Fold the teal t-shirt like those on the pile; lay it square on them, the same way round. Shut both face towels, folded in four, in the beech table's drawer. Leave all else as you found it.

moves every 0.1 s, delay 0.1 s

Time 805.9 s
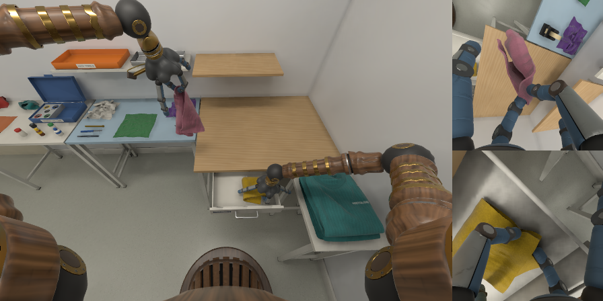C552 R557736354500600508499508400041t500470679i646500658m500530678r353500657e634602319 L450597409512593536406499535000t500511676i616500677m501491675r385500677e362527315 E500552

hold
R500497497t500497501
R500494496
R500491496499501500500t500498501
R500489496499502500500
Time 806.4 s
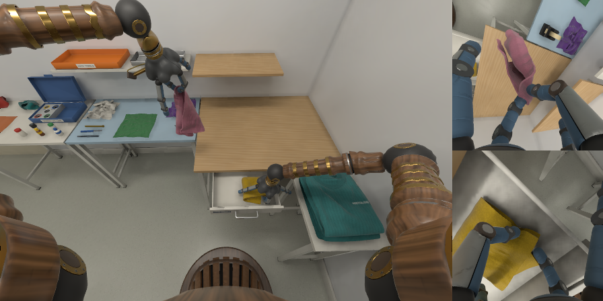C552 R557735353500600508498508400044t500467679i646500658m500530678r354500657e635601318 L450597409512593536406499535000t500511676i616500677m501491675r385500677e362527315 E500552

R499488497499504500500t500502499
R498487498499505500500t500503499
R497487498499505500500
R497488498499505500500
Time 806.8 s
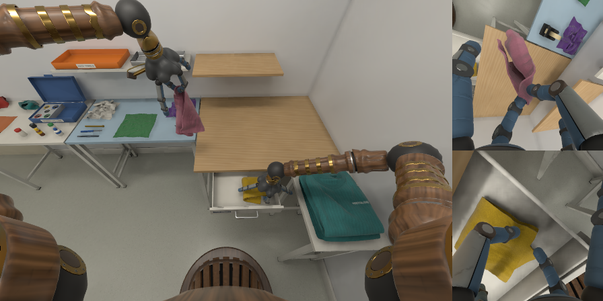C552 R557730352501600507493507400043t500468679i646500658m500530678r354500657e636598318 L449597409512593536406499535000t500511676i616500677m501491675r385500677e362527315 E500552

R497490499499505500500
R497491499499504500500
R498495499
R499498499
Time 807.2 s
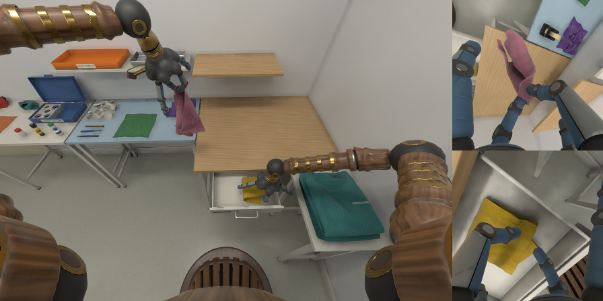C552 R556725351501600505486505401041t500469679i646500658m500530678r354500657e637597318 L449597409512593536406499535000t500511676i616500677m501491675r385500677e362527315 E500552

hold
hold
R501500503502499500500t500499500m500502501
R502501506503497500500t500497500m500504501
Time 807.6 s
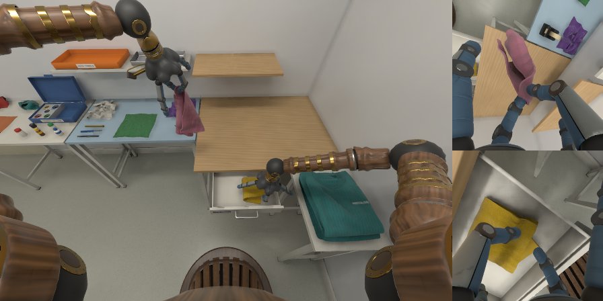C552 R555725352501600505486505401041t500469679i646500658m500530678r354500657e636597318 L450597409512593536406499535000t500511676i616500677m501491675r385500677e362527315 E500552

R502502508504496500500
R502503509506496500500
R502503510506495500500t500497500m500503500
R502503510506495500500t500498500
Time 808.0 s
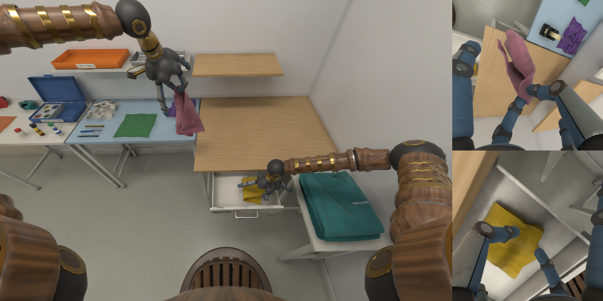C552 R556726356501599512492512401048t500466679i646500658m500534679r354500657e637597318 L450597409512593536406499535000t500511676i616500677m501491675r385500677e362527315 E500552

R503502511506496500500t500496500m500504500
R503502510506496500500t500498500m500502500
R502502509506496500500t500496500m500504500
R501502507505497500500
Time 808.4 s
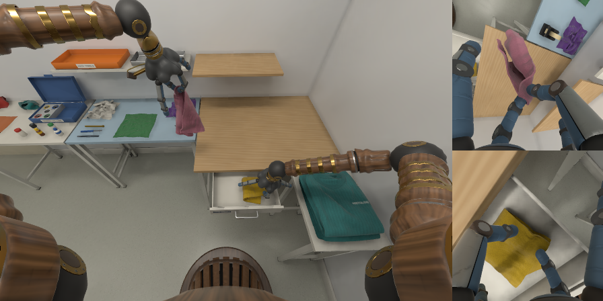C552 R557728361499598521499521402055t500463679i646500658m500537679r354500657e637598317 L449597409512593536406499535000t500511676i616500677m501491675r385500677e362527315 E500552

R501501503503498500500
hold
hold
hold
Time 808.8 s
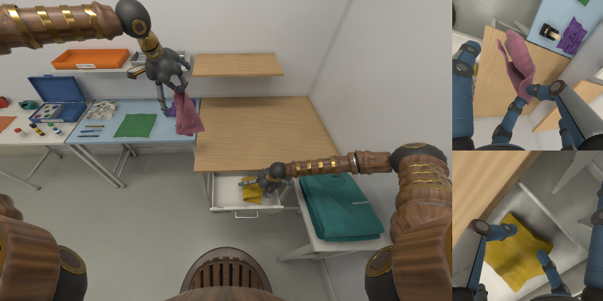C552 R557728363499597524501524403060t500460679i646500658m500540679r354500657e638599317 L449597409512593536406499535000t500511676i616500677m501491675r385500677e362527315 E500552

R500501499
R500503499
R500504499500500499500
R500504499
R500505500
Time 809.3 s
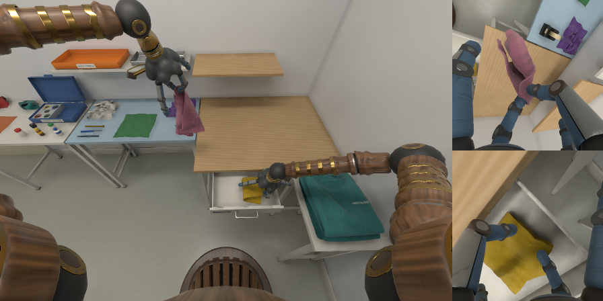C552 R557729363499597524501524403060t500460679i646500658m500540679r354500657e637599317 L449597409512593536406499535000t500511676i616500677m501491675r385500677e362527315 E500552

R500505500
R500505499
R500504499
R500504499
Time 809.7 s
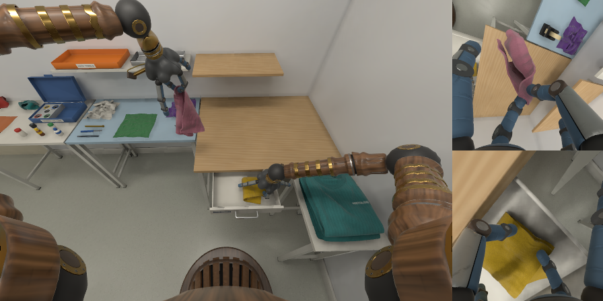C552 R557732363500597524501524403060t500460679i646500658m499539679r354500657e636601317 L450597409512593536406499535000t500511676i616500677m501491675r385500677e362527315 E500552

Rm501501500
hold
hold
R500501499500501500500m502503501
R500501497500503500500
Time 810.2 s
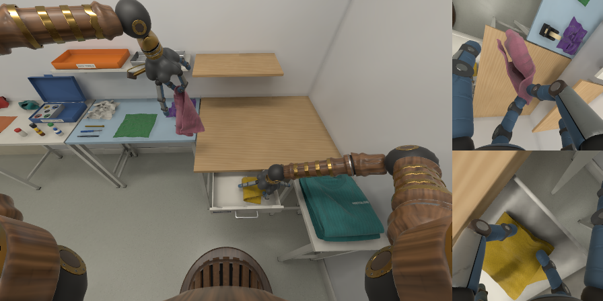C552 R557733363500597524501524403059t500460679i646500658m499538678r354500657e636602317 L450597409512593536406499535000t500511676i616500677m501491675r385500677e362527315 E500552

R500500495501504500500
R500500494501504500500
R500501493501504500500m500505502
R499501493500505500500
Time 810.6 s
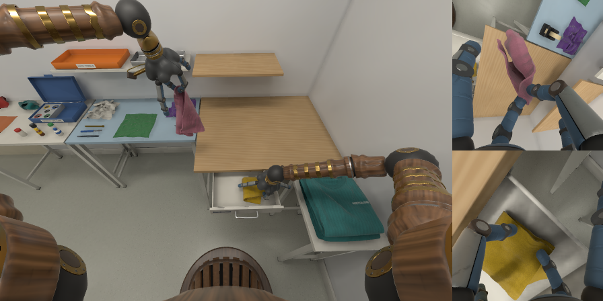C552 R557733362501597524496524403058t500460679i646500658m501537678r354500657e636603316 L450597409512593536406499535000t500511676i616500677m501491675r385500677e362527315 E500552

R499500493500505499500m500506502
R499500493501505499500
R499501493501505500500m499507502
R499501493500506500500e500511493
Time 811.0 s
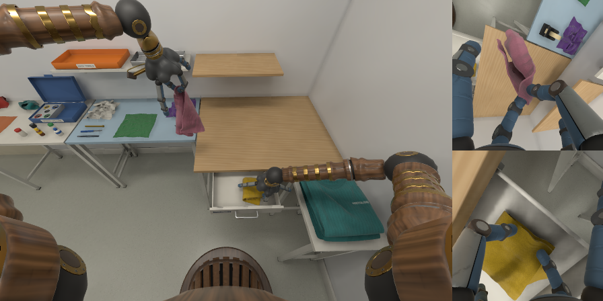C552 R557733359503597524489524404058t500460679i646500658m501538678r354500657e637606314 L450597409512593536406499535000t500511676i616500677m501491675r385500677e362527315 E500552

R500500493500506500500m499507503
R500501492500506500500m499507503
R499501492500506500500m499507503
R499501493501506500500
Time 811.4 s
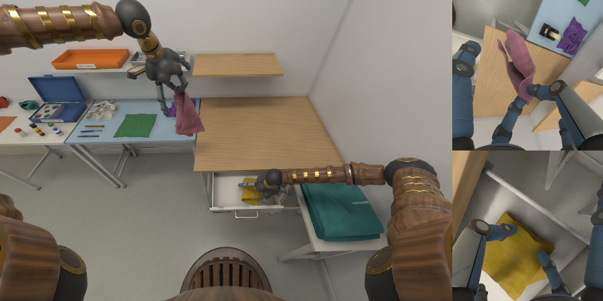C552 R557733357505597524481524405059t500460679i646500658m500539678r354500657e637609311 L449598409512593536406499535000t500511676i616500677m501491675r385500677e362527315 E500552

R499501494501506500500
R499501493500506500500m499507502
R499501493500505500500m500508503
R499501495500504500500
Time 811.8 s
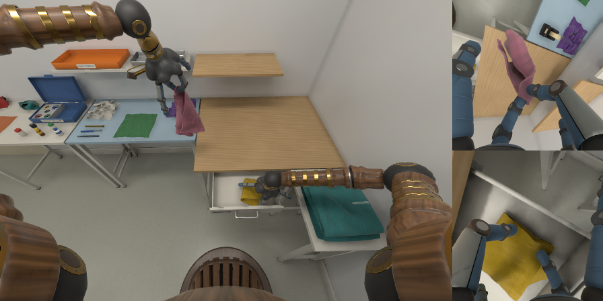C552 R557733354507597523472524407059t500460679i646500658m500539679r354500657e637612309 L450598409512593536406499535000t500511676i616500677m501491675r385500677e362527315 E500552

R499501496
Rm500509502
hold
hold
R499496500t500501500m500509502
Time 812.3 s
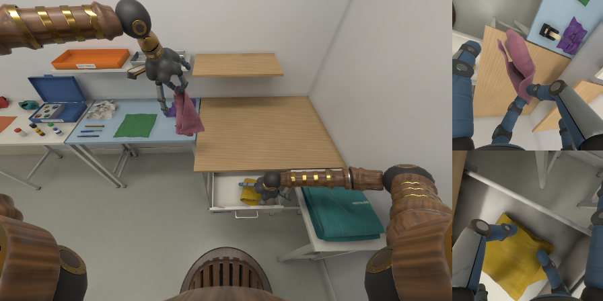C552 R557733354508597522469524408059t500460679i646500658m500538679r354500657e637613308 L450598409512593536406499535000t500511676i616500677m501491675r385500677e362527315 E500552

R499491502
R500488503m500506502
R500488502t500503500m500498500
R499490500497497500500t500503499m500492497
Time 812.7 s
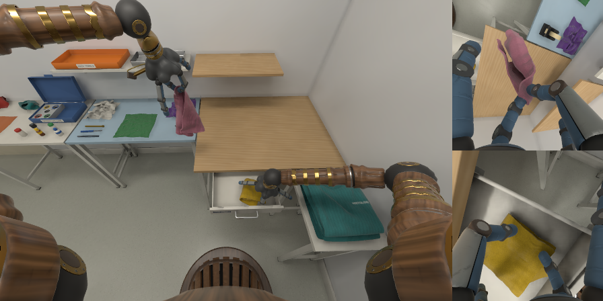C552 R557729355508597523469524408066t500461679i646500658m500546681r354500657e638611309 L450597409512593536406499535000t500511676i616500677m501491675r385500677e362527315 E500552

R498493497492494501500t500509496i497500503m500481493r503500503
R497494493489493502500t500504500i500500499m500492499r501500500
R496495489488493502500i500500499m500495501r500500499
R495496487488492502500t500500502i502500498r498500498
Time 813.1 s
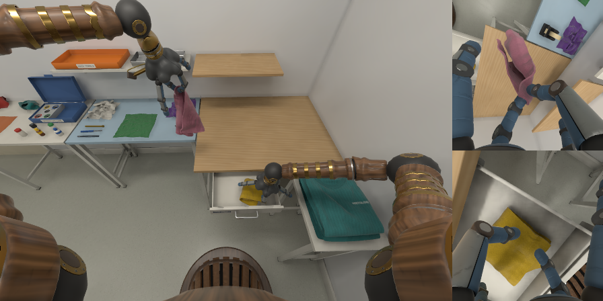C552 R555726352505599511477512403046t500468677i644500659m500533677r356500659e638606313 L449598409512593536406499535000t500511676i616500677m501491675r385500677e362527315 E500552

R495497486488491503500t500503501m500497501
R496498487487492502500t500504500m500495500
R496499490487492502500t500505500m500495500
R496502493488492502500t500505500m500494500
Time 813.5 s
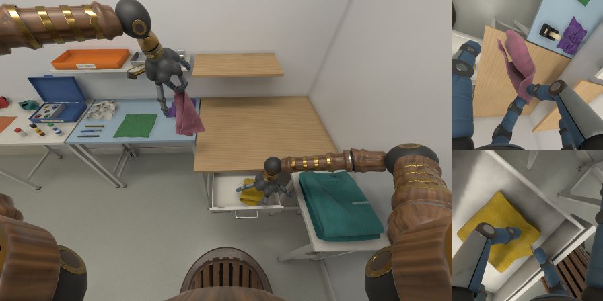C552 R553726346501600493489493401041t500470679i646500657m500531679r354500657e635601318 L449597409512593536406499535000t500511676i616500677m501491675r385500677e362527315 E500552

R497504494489493501500t500505500m500495500
R498505494489494501500t500505500m500494500
R499506493490494501500t500505500m500494500
R500506492t500503499i499500501m500495498r501500501
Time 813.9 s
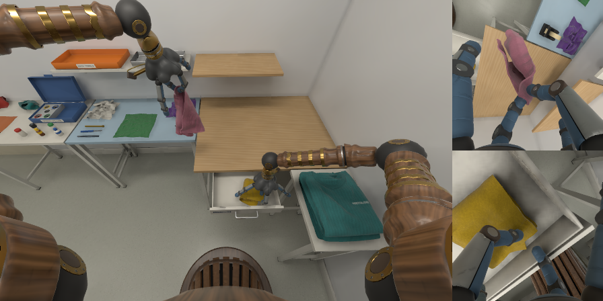C552 R552727343501597476500476403029t500476679i646500657m500525679r354500657e631601322 L450598409512593536406499535000t500511676i616500677m501491675r385500677e362527315 E500552

R500505491t500510495i494500505m500485492r506500505
R501503494500500500500t500502499i499500500m500496498r501500500
Rt500506497i496500503m500491496r504500503
Rt500507497i493500506m500489495r507500506
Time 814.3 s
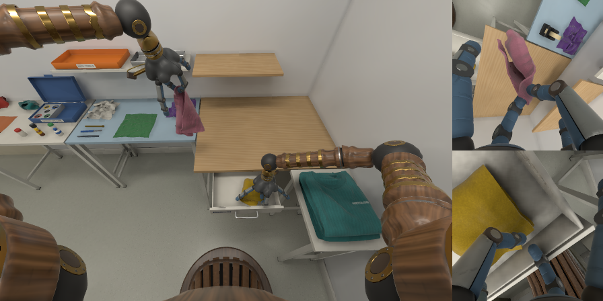C552 R552730341501596473503473404013t500483676i643500660m500515675r357500660e629603322 L450597408512593536406499535000t500511676i616500677m501491675r385500677e362527315 E500552

Rt500508496i492500506m500488494r508500506
Rt500495503i504500497m500507504r496500497
Rt500490505i508500493m500514507
R500499498t500491505i509500493r491500493
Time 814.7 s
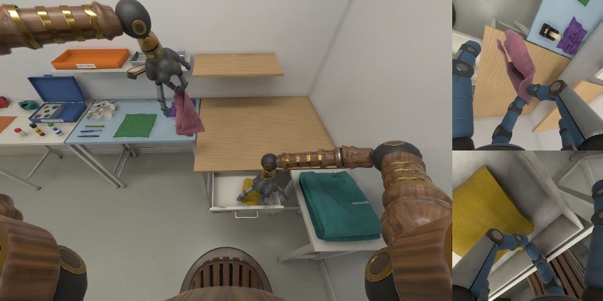C552 R552730341501596473502473404005t500486675i640500663m500510674r360500662e629603322 L450598409512593536406499535000t500511676i616500677m501491675r385500677e362527314 E500552

R500499495
R500500493m500505503
R500500492
R500500491m500509505
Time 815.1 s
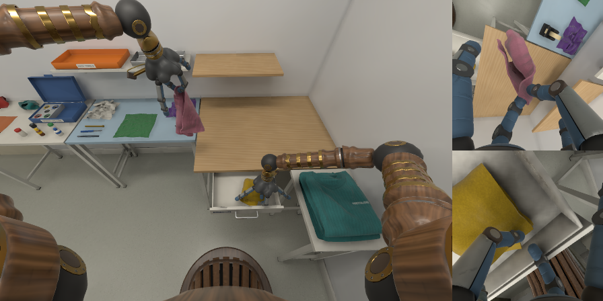C552 R552729339501596473502473404015t500479679i646500657m500513675r354500657e630603322 L450598408512593536406499535000t500511676i616500677m501491675r385500677e362527314 E500552

R500501491m500512506
R501501490m500515507
R501501490m500516507
R500501490m500517507
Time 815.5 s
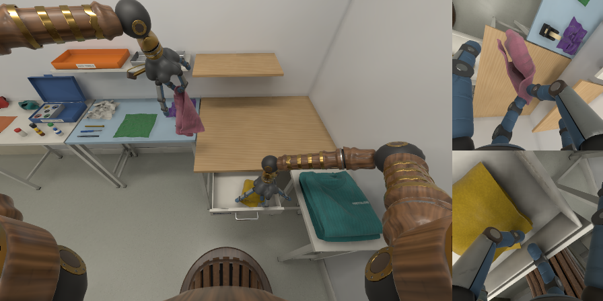C552 R552729337501596473502473404015t500479679i646500657m500514676r354500657e631603321 L450598408512593536406499535000t500511676i616500677m501491675r385500677e362527314 E500552

R500501490m500517507
R500501490m500517506
R501501490
R501501490m500515505
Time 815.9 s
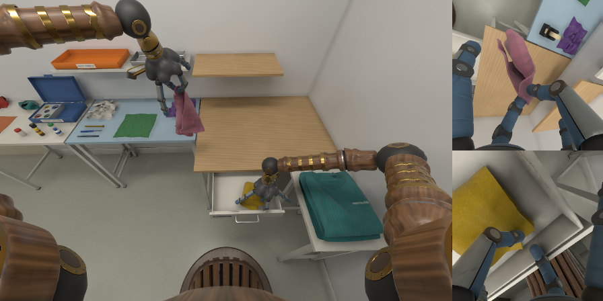C552 R552729335501596473502473404021t500479679i646500657m500520679r354500657e631603320 L450598408512593536406499535000t500511676i616500677m501491675r385500677e362527314 E500552

R500500491
R500500490
R500501489
R500501488
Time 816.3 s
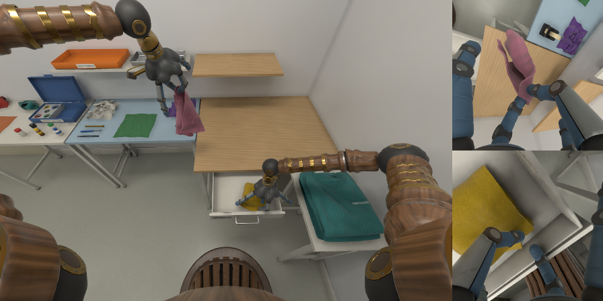C552 R552729333501596473502473404019t500479679i646500657m500517677r354500657e632603319 L450598408512593536406499535000t500511676i616500677m501491675r385500677e362527314 E500552

R500502488m500519507
R500499500m500522508
Rm500525509
R500501498m500522508
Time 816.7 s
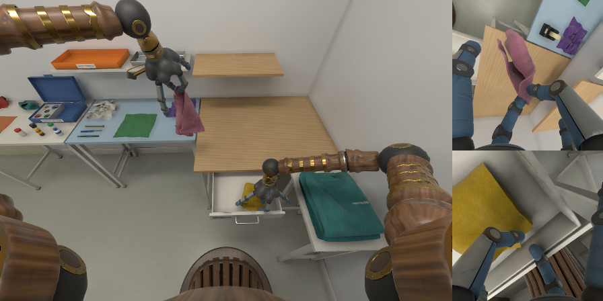C552 R552728333501596473502473404022t500479679i646500657m500520679r354500657e633603319 L450598408512593536406499535000t500511676i616500677m501491675r385500677e362527314 E500552

hold
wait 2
R500497499
R499493504t500499500m500519506
R498491508
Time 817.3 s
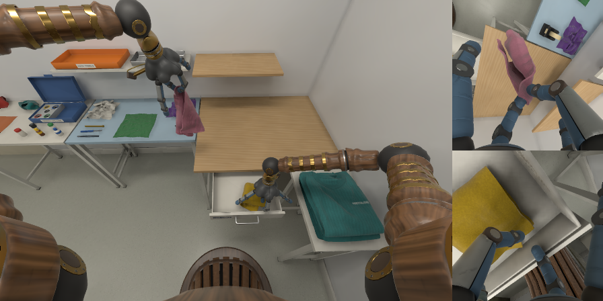C552 R552727334501596473502473404028t500479679i646500657m500527681r354500657e632602320 L450598408512593536406499535000t500511676i616500677m501491675r385500677e362527314 E500552

R497491510t500498500m500511502
R496492512501497500500m500502500
R496493514503494501500t500497500m500490496
R494494516504493501500m500487495
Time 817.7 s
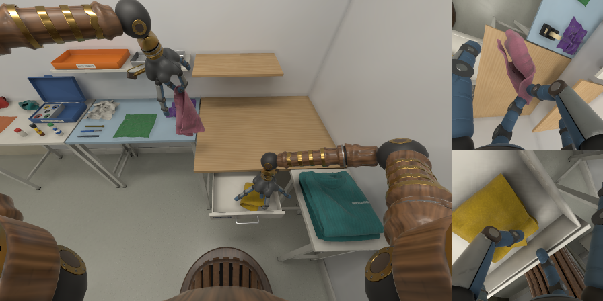C552 R551724339501596474504474404042t500477679i646500657m500539684r354500657e631600322 L449597409512593536406499535000t500511676i616500677m501491675r385500677e362527315 E500552

R493495516504492501500t500497500m500490496
R491495516503492501500t500497500m500496497
R490495516503492501500t500497500
R488496516504492501500t500497500m500501499
